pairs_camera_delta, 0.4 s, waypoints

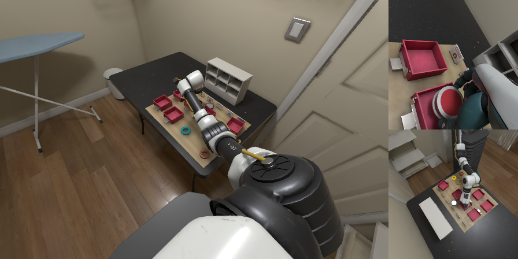R -6 -202 876, -4 61 79, 9 -79 61, 36, tips 15 11 125, 15 79 126, 6 45 63, -10 43 56, -22 42 51. Base. Head -40 49. Camera 1387, 5 -61 -79

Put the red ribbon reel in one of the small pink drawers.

position x=+0 y=+25 z=+30 rotation rx=-0.6 ry=+0.0 rz=+0.0 grip=-15 thumb thumb_x=+1 thumb_y=+12 thumb_z=-1 index index_x=+1 index_y=-12 index_z=-1 middle middle_x=+0 middle_y=-1 middle_z=+0 ring ring_x=+0 ring_y=-1 ring_z=+0 little little_x=+0 little_y=+0 little_z=+0 | base forward=+0 left=+0 turn_left=+0.0
